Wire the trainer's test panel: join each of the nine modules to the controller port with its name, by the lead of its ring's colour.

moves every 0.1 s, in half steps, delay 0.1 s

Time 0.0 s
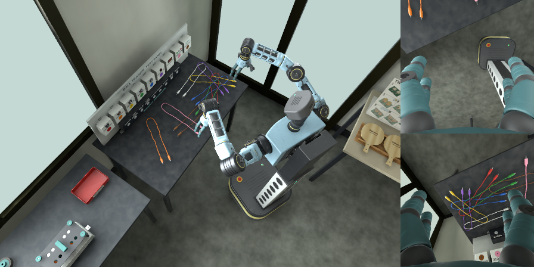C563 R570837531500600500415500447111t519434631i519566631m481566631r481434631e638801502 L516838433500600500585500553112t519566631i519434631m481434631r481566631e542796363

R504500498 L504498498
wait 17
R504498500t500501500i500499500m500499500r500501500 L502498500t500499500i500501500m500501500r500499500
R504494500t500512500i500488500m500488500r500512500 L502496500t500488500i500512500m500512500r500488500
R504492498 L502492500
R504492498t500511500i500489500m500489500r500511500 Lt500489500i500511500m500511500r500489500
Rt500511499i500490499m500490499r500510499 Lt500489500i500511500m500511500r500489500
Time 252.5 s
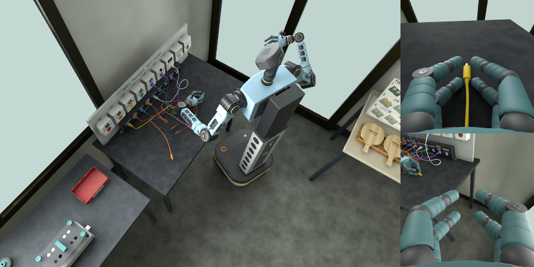C563 R627868620410542511512500599022t519481631i519519631m481519631r481481631e693882550 L509925547564531570574500433009t519512631i519487631m481486631r481514632e521894450

Lt500495500i500504500m500505500r500493499
Lt500495500i500504500m500505500r500493499
Lt500497500i500504500m500505500r500493499
Li500505500m500501500r500497499
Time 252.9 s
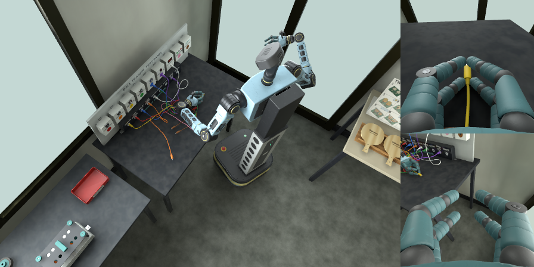C563 R627868620410542511512500599022t519481631i519519631m481519631r481481631e693882550 L509925547564531570574500433000t519506631i519491631m481490631r481512632e521894450

Lt500495497i500508496m500509496r500489495
Lt500497498i500504497m500506497r500492496
Lt500496498i500505497m500506497r500491496
Lt500488495i500516492m500517492r500480491
Lt500481490i500528484m500528483r500469482
Lt500478486i500532478m500533477r500465476
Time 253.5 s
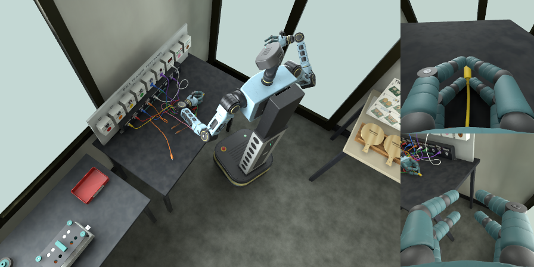C563 R627868620410542511512500599022t519481631i519519631m481519631r481481631e693882550 L509925548564531570574500433000t519504631i519493631m481492631r481510631e521894450

Lr500466477
Lt500479487m500532478r500466477
hold
L500498498
L498476498
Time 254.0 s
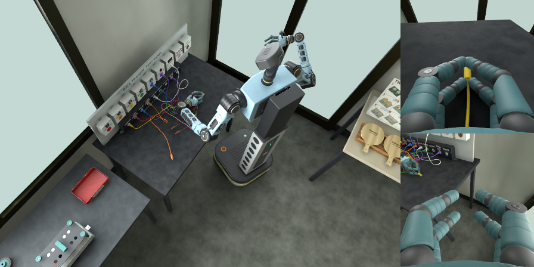C563 R627868620410542511512500599022t519481631i519519631m481519631r481481631e693882550 L509925548564531570574500433000t519503630i519493631m481493631r481509631e521894450

L496448496500496500500e492488475
L487414487502488500500
L474394474502478500500
L455386457502470500500
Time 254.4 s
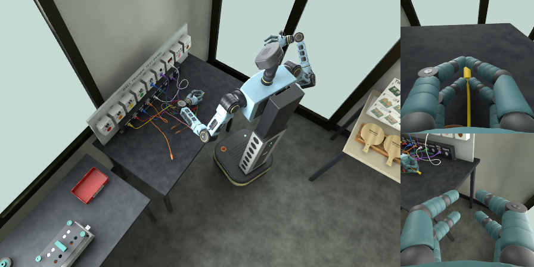C563 R627868621410542510512500599022t519481631i519519631m481519631r481481631e693882550 L509919547563531571575500434000t519503630i519493631m481493631r481509631e520893448

L440390444502462498500
L424398435502458498500
L417408428502452498500
L415416426502450498500
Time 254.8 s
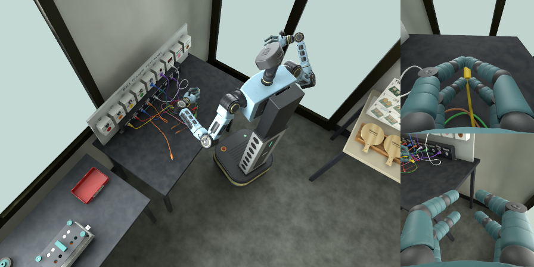C563 R627868620410542510512500599022t519481631i519519631m481519631r481481631e693882550 L500903540549531582586500449000t519503630i519493631m481493631r481509631e522889437

L417422426502448500500
L421426428504448500500
L421430430504448500500
L422434433504448500500
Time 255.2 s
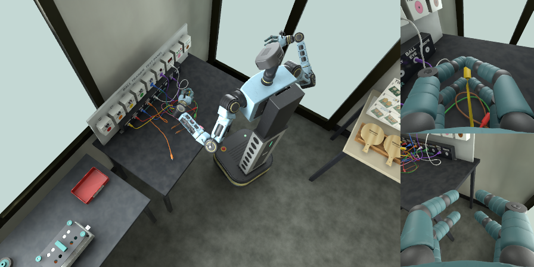C563 R627868620410542510512500599022t519481631i519519631m481519631r481481631e693882550 L487890530526530592596500473000t519503630i519493631m481493631r481509631e529886429

L422438433502448500500
L422444433502448500500
L421450430502448500500
L417460430504448500500
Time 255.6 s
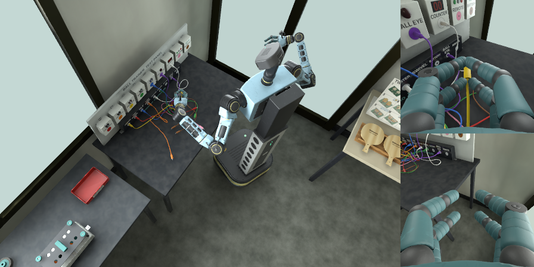C563 R627868620410542511512500599022t519481631i519519631m481519631r481481631e693882550 L474880520500530596600500500000t519503630i519493631m481493631r481509631e534884425

L415470428504448500500
L413478428504448500500
L411486426502446500500
L409492424502446502500
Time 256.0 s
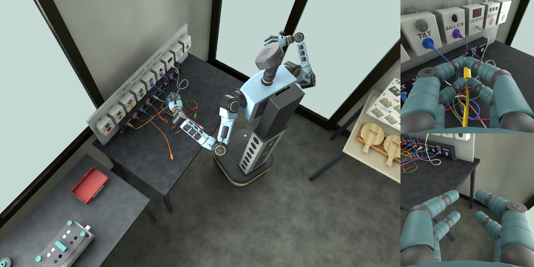C563 R627868620410542511512500599022t519481631i519519631m481519631r481481631e693882550 L461875509474528592596500527000t519503630i519493631m481493631r481509631e538884423

L405496421502446502500
L401500419502446502500
L395500417502448502500e488496499
L389502416500448502500
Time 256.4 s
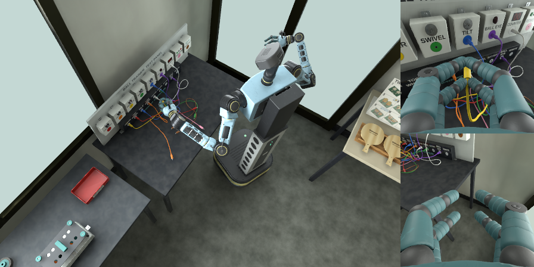C563 R627868620410542511512500599022t519481631i519519631m481519631r481481631e693882550 L446874498450527582585500552000t519503630i519493631m481493631r481509631e539884423

L385504420500450502500
L380510438500454502500
L378518460502460500500
L390524491500468500500
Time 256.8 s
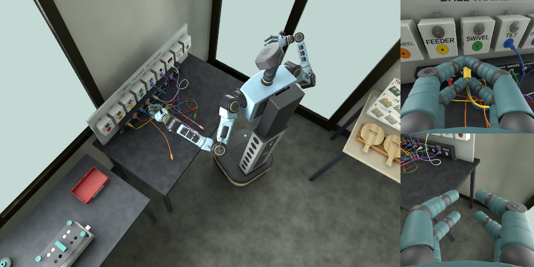C563 R627868620410542511512500599022t519481631i519519631m481519631r481481631e693882550 L428874485430526567569500572000t519503630i519493631m481493631r481509631e535883424

L411526512500476500500
L443518516
L471510512
hold
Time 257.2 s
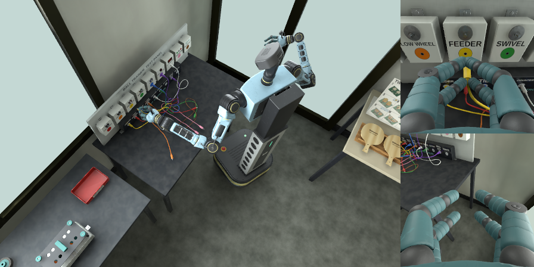C563 R627868620410542511512500599022t519481631i519519631m481519631r481481631e693882550 L413878485422526556558500581000t519503630i519493631m481493631r481509631e525884429

hold
L500500500
hold
hold
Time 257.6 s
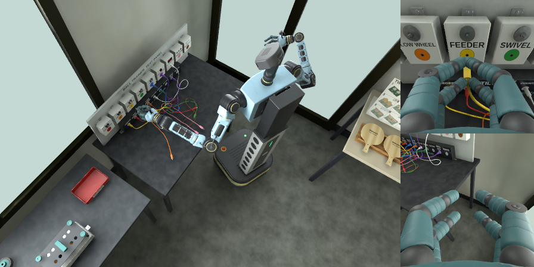C563 R627868620410542511512500599022t519481631i519519631m481519631r481481631e693882550 L412878485421526555557500582000t519503630i519493631m481493631r481509631e524885430

hold
Lt500508499i500496499m500521488r500478488
Lt500511500i500494499
Lt500511500
Lt500515502i500492501
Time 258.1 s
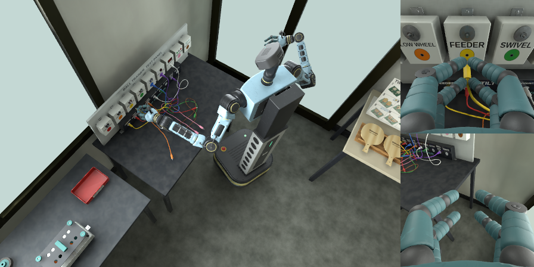C563 R627868620410542511512500599022t519481631i519519631m481519631r481481631e693882550 L411878486421526555557500582004t519510630i519490629m481492631r481509631e524885430

Li500491501
Lt500507501i500490501m500516492r500485493
hold
hold
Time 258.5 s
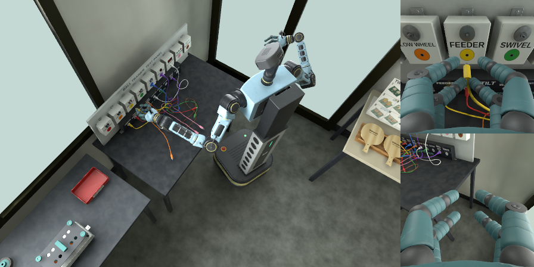C563 R627868620410542511512500599022t519481631i519519631m481519631r481481631e693882550 L411878486421526555557500582026t519522631i519480631m481492631r481509631e524885430

hold
L490500505496502496500
L479500513493506491500
L469500518491508487500
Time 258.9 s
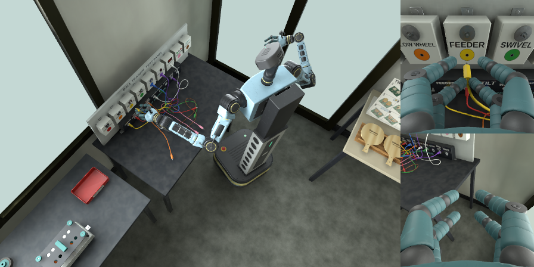C563 R627868620410542511512500599022t519481631i519519631m481519631r481481631e693882550 L411879486421527555557500582029t519522631i519478631m481492631r481510631e524885430

L465500520491508485500
L471500516493506489500
L477498512
L485500509
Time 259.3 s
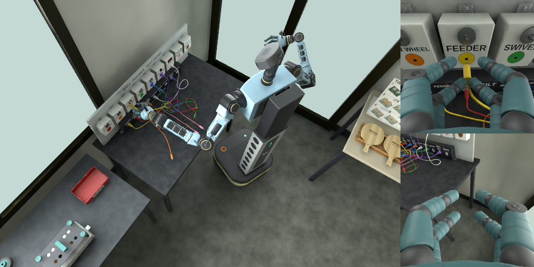C563 R627868620410542511512500599022t519481631i519519631m481519631r481481631e693882550 L406879489426535557561500579029t519522631i519478631m481492631r481510632e516880430

L487496507
L492498505
L492498505
L492498505
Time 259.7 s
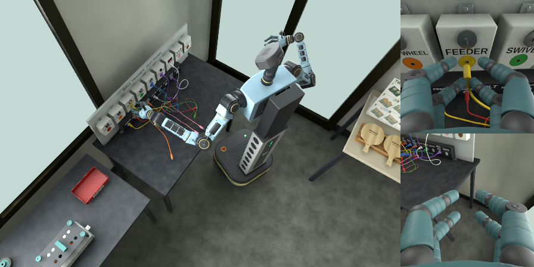C563 R627868620410542511512500599022t519481631i519519631m481519631r481481631e693882550 L404879490426536557561500579029t519522631i519478631m481492631r481510632e513879431

L492500505
hold
hold
hold
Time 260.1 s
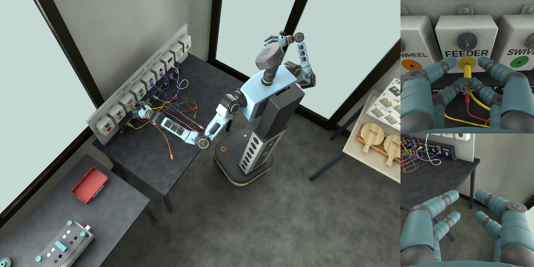C563 R627868620410542511512500599022t519481631i519519631m481519631r481481631e693882550 L403879491426536557561500579029t519522631i519478631m481493631r481510632e512879432

hold
L494502506500494500500
L491502507500488500500e496502506
L487502511500488500500e491500507
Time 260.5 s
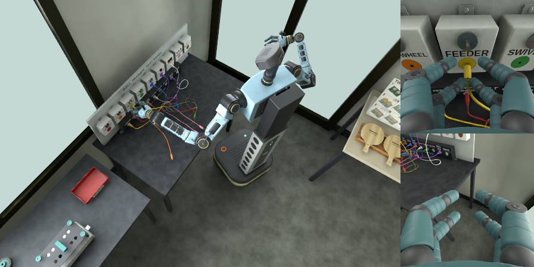C563 R627868620410542511512500599022t519481631i519519631m481519631r481481631e693882550 L403879491425536556560500580029t519522631i519478631m481493631r481510632e512879432

L483502511e489498507
L481502513e487496509
L479504513e485494509
L475506514
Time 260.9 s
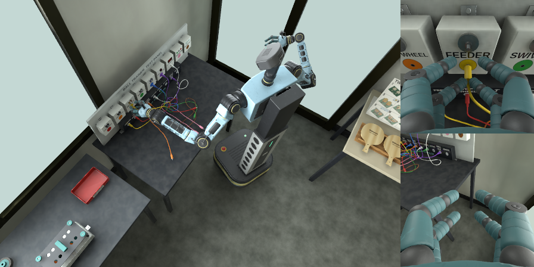C563 R628868620410542511512500599022t519481631i519519631m481519631r481481631e693882550 L402879492423537553557500582029t519522631i519478631m481493630r481510631e511879433

L473506516
hold
L483506511
L494502504502498502500m500509496
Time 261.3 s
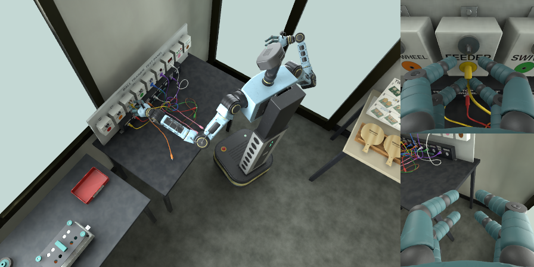C563 R628868620410541511511500599022t519481631i519519631m481519631r481481631e693882550 L401879492423537553557500582029t519522631i519478631m481493630r481510631e510878433

L506498494
L509498493r500490496
Lm500511496r500491497
hold
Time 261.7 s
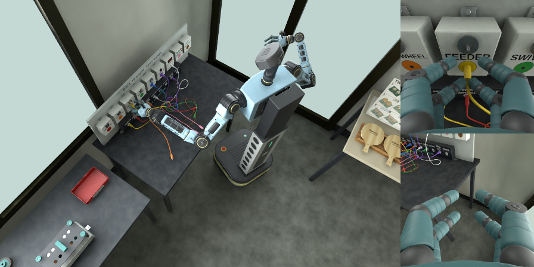C563 R627868620410542511512500599022t519481631i519519631m481519631r481481631e693882550 L401879492423536552556500583029t519522631i519478631m481492631r481510631e511879433

hold
hold
hold
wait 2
L506498498
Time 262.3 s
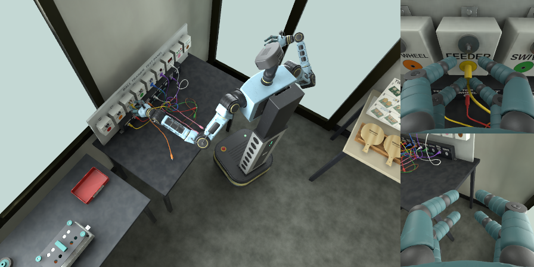C563 R627868620410542511512500599022t519481631i519519631m481519631r481481631e693882550 L402879492423536552556500583029t519522631i519478631m481492631r481511632e512879433

hold
hold
hold
Lt500497500i500503500m500493499r500507499
Lm500485500r500511499
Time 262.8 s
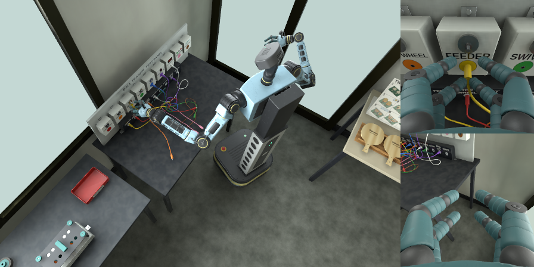C563 R627868620410542511512500599022t519481631i519519631m481519631r481481631e693882550 L402879492423536552556500583029t519522631i519478631m481492631r481510632e512879433

L506496494m500484499r500512499
L519490485m500491500r500506500
L536482474m500499500r500501500
L557472462
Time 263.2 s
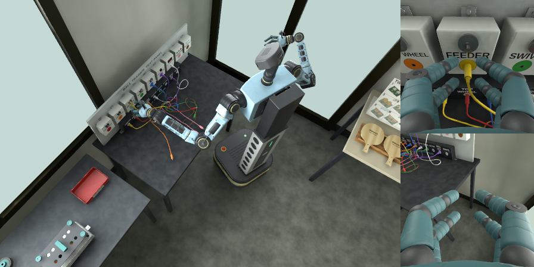C563 R627868620410542511512500599022t519481631i519519631m481519631r481481631e693882550 L403879491423536552556500583023t519519631i519480631m481479631r481521631e513879432

L569462453r500498500
L573458451e559506464
L565460454
L546472469
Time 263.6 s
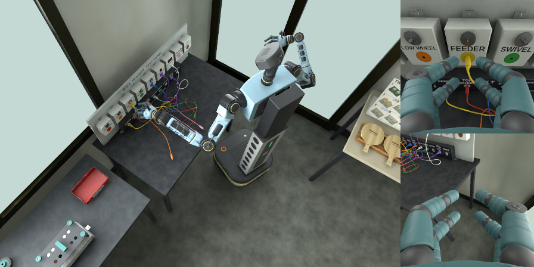C563 R627868620410542511512500599022t519481631i519519631m481519631r481481631e693882550 L412874485423536552556500583023t519519631i519480631m481480631r481519631e520881428

L525484482
hold
L504498496
hold
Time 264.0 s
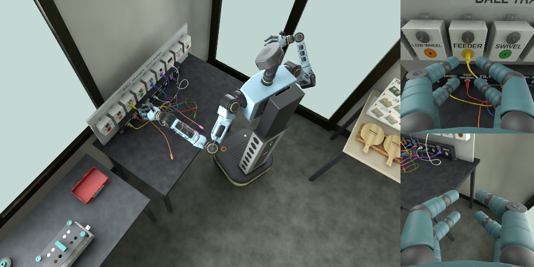C563 R627868620410542511512500599022t519481631i519519631m481519631r481481631e693882550 L417871481423536552556500583023t519519631i519480631m481480631r481519631e525881425

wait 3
L500500500
L498500502
hold
hold
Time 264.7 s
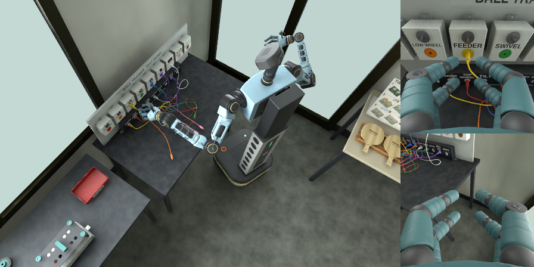C563 R627868620410542511512500599022t519481631i519519631m481519631r481481631e693882550 L417871481423536552556500583023t519519631i519480631m481480631r481519631e525881425

hold
hold
B500502504
B502506516
B503513533
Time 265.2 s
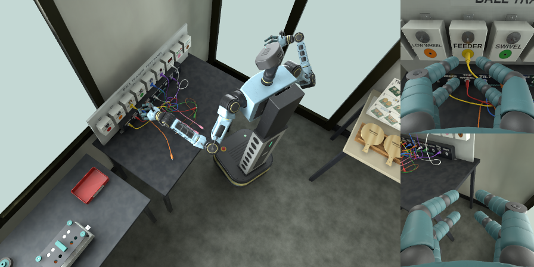C563 R626868620410542510511500599022t519481631i519519631m481519631r481481631e693882550 L417870481422536552556500583023t519519631i519480631m481480631r481519631e524881425

B505520549
L494504496 B505525561
B506528568
B506528570
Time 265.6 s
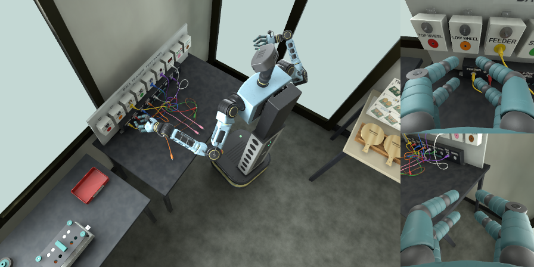C563 R602868619409542499498500600022t519481631i519519631m481519631r481481631e677882558 L413870454416536542545500590023t519519631i519480631m481480631r481519631e526881412

B506527568
B505524560
B504519548
B503513532
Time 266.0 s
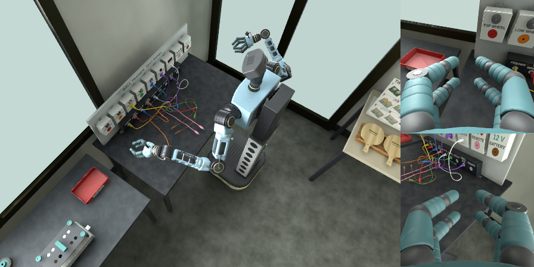C563 R565868611411542481479500598022t519481631i519519631m481519631r481481631e651882566 L412871412410536525526500596023t519519631i519480631m481480631r481519631e531881393

B501506515
hold
hold
hold
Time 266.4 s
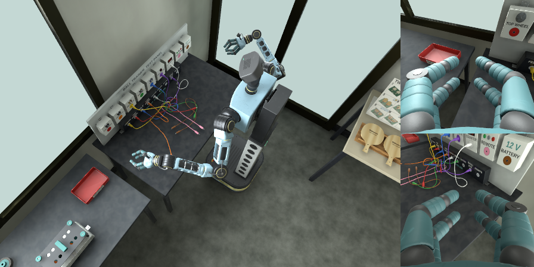C563 R555868606413542476473500596022t519481631i519519631m481519631r481481631e643882567 L413871399409536519521500598023t519519631i519480631m481480631r481519631e534881388

hold
hold
L515506521500508500500
L529512546500516500500
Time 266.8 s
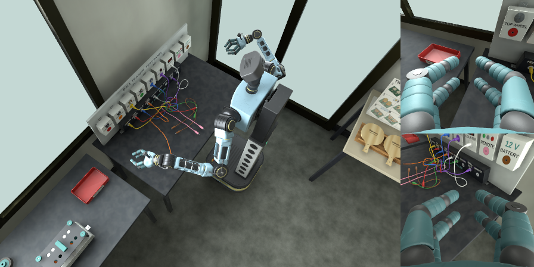C563 R556868607412542476473500596022t519481631i519519631m481519631r481481631e644882567 L413871399409536519521500598023t519519631i519480631m481480631r481519631e534881388

L547522573500528500500
L556528590500538502500
L559530598502546502500
L559530598502552502500
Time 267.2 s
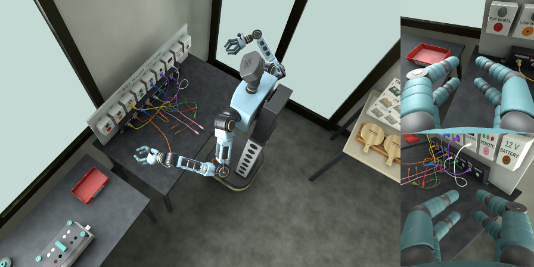C563 R556868607412542476473500596022t519481631i519519631m481519631r481481631e644882567 L419873408411536529532500595023t519519631i519480631m481480631r481519631e538883389

L558530594502554500500
L556528590502554500500
L552526586502554500500
L549526581502556500500
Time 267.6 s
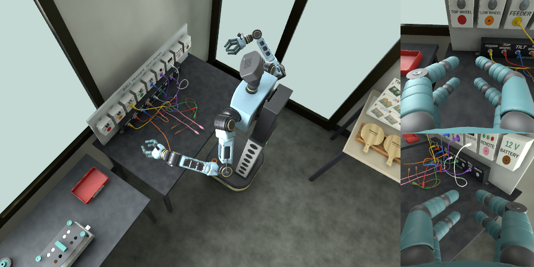C563 R556868607412542476473500596022t519481631i519519631m481519631r481481631e644882567 L428878424422535552555500583023t519519631i519481631m481481631r481519631e543883390

L547524577502556502500
L545524575502556502500
L543522573502554502500e474498496
L543522573500554500500e468496496
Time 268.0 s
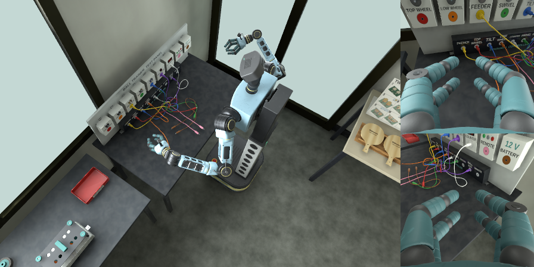C563 R556868607412542476473500596022t519481631i519519631m481519631r481481631e644882567 L436882436440534572577500564023t519519631i519481631m481481631r481519631e542884390

L541522571500554500500e462496495
L541522571502554500500
L539520569502554500500
L539520569502554500500
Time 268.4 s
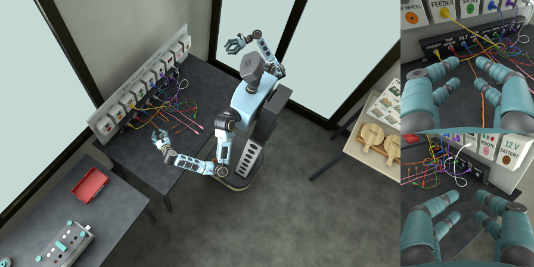C563 R556868607412542476473500596022t519481631i519519631m481519631r481481631e644882567 L442886448462534586591500540023t519519631i519481631m481481631r481519631e537884390

L540520567500554500500
L540520567500554500500
L540520567500554500500
L539522569502552500500
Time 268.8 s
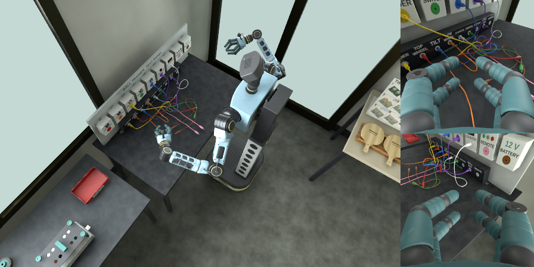C563 R556868607412542476473500596022t519481631i519519631m481519631r481481631e644882567 L449889459488533594599500513023t519519631i519481631m481481631r481519631e529883391

L539522569502552500500
L539522571502552500500
L541520571500552500500
L541520571500552500500
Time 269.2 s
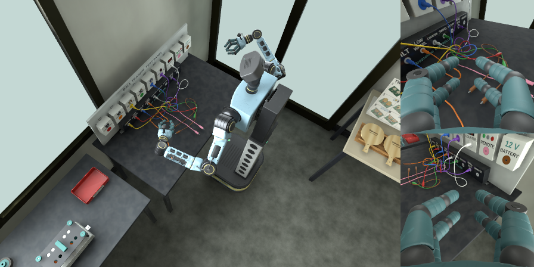C563 R555868607412542476473500596022t519481631i519519631m481519631r481481631e644882567 L455893470514532594599500485023t519519631i519481631m481481631r481519631e519883394

L543520573500552500500
L543522573500554500500
L543524577500554500500
L545524579500552500500
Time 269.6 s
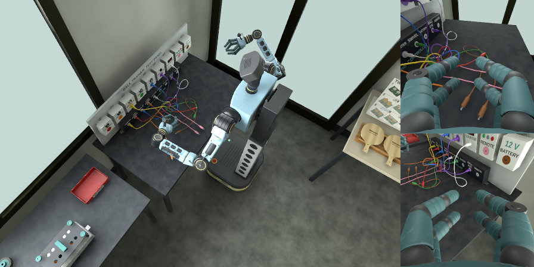C563 R555868607413542476473500596022t519481631i519519631m481519631r481481631e644882567 L462896481540532586591500458023t519519631i519481631m481481631r481519631e509883400

L546524583500552500500
L550524588500552500500
L554526592500552500500
L558530596502552500500
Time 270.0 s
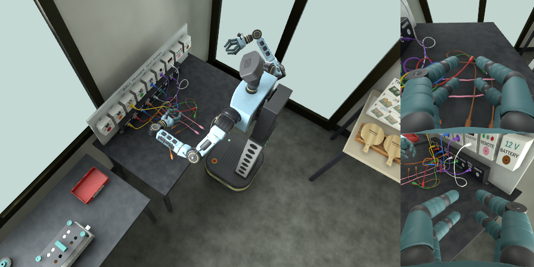C563 R555868607412542476473500596022t519481631i519519631m481519631r481481631e644882567 L470900494562531572575500434023t519519631i519481631m481481631r481519631e500884413

L561540598500550500500
L564548597500548500500
L561554578500540502500
L552554558500530502500
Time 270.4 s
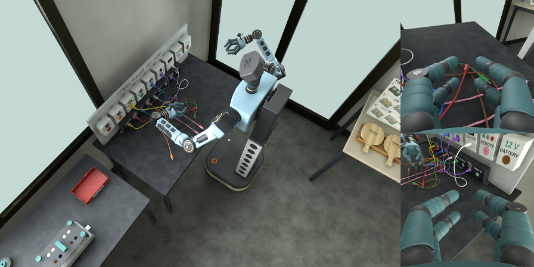C563 R556868607412542476473500596022t519481631i519519631m481519631r481481631e644882567 L479906508580530552555500416023t519519631i519481631m481481631r481519631e494885431

L536542531
hold
L508510503
hold
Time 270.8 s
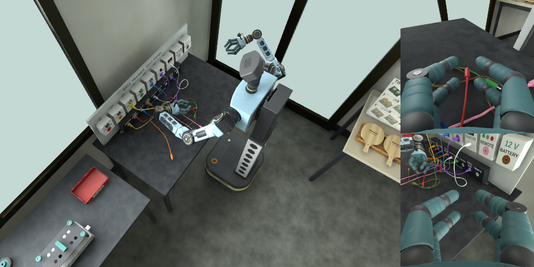C563 R556868607412542476473500596022t519481631i519519631m481519631r481481631e644882567 L486913515586531541543500410023t519519631i519481631m481481631r481519631e494885441

hold
hold
L514508505500498504500
L525518510497498510500t500494498i500509498m500509498r500492498
L535526512495496514500t500497500i500503500m500503500r500498500
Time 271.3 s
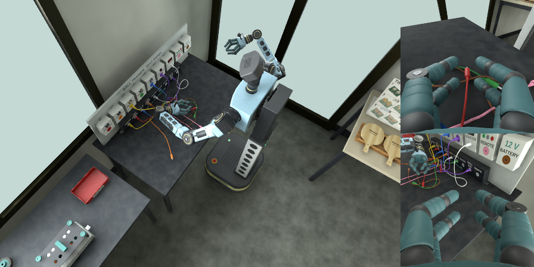C563 R556868607412542476473500596022t519481631i519519631m481519631r481481631e644882567 L486914516586531541543500410023t519519631i519481631m481481631r481519631e494885441

L537532513493496516500t500492497i500512496m500512496r500488496
L531532510t500501501i500499501m500499501r500501501
L525532510495498508500i500497501m500497501r500503501
L518528507
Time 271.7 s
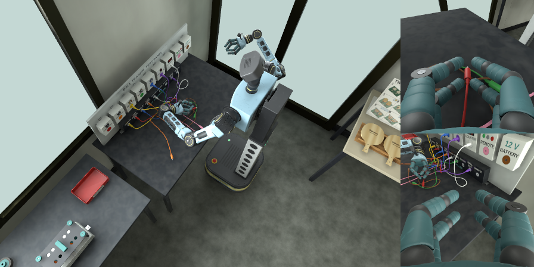C563 R556868607412542476473500596022t519481631i519519631m481519631r481481631e644882567 L491919518582539542545500411009t519513629i519489629m481489629r481511629e497888439

L512524505i500497501r500503501
L508518501
hold
hold
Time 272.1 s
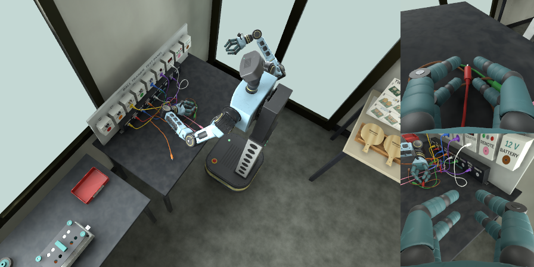C563 R556868607412542476473500596022t519481631i519519631m481519631r481481631e644882567 L493923519582540541545500411017t519517631i519484631m481484631r481516631e498889439

hold
hold
hold
hold
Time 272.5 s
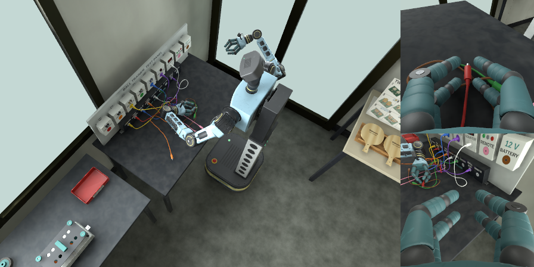C563 R556868607412542476473500596022t519481631i519519631m481519631r481481631e644882567 L494923519581540542545500411017t519517631i519483631m481483631r481516631e499889439

L502504498
L502508498
L502508498
L502506498
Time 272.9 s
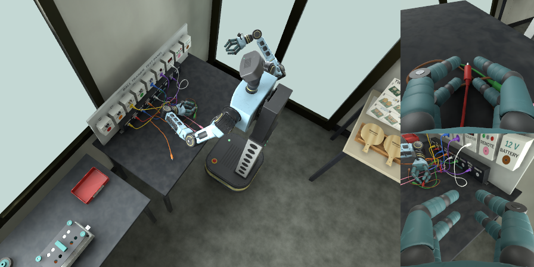C563 R556868607412542476473500596022t519481631i519519631m481519631r481481631e644882567 L494924519582540542545500411017t519517631i519483631m481483631r481516631e499889439

hold
hold
hold
Lt500495500i500504500m500504500r500496500
